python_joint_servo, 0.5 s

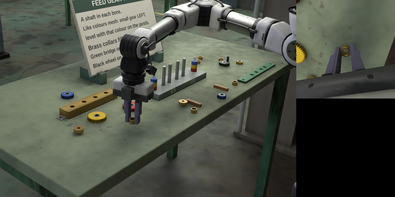R joints 6 98 -96 104 -84 82 -7, 586 356 859, -1 0 -100, -97 -25 1, 19. Torso joints 603. Base. Camera -115 1162 1411, 57 -71 -41, -77 -64 4
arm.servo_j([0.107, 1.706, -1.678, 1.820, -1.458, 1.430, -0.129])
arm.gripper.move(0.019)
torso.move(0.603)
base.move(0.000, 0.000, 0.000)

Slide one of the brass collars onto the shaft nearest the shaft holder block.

arm.servo_j([0.411, 1.763, -1.585, 1.950, -1.394, 1.486, -0.209])
arm.gripper.move(0.000)
